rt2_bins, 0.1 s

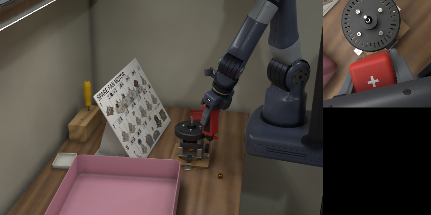R 295 139 176, 33 -14 -93, -38 -92 0, 42. Base. Camera -75 1651 912, 31 -86 -41, -94 -34 0

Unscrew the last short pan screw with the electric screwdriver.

0 128 128 128 128 128 128 181 128 128 128
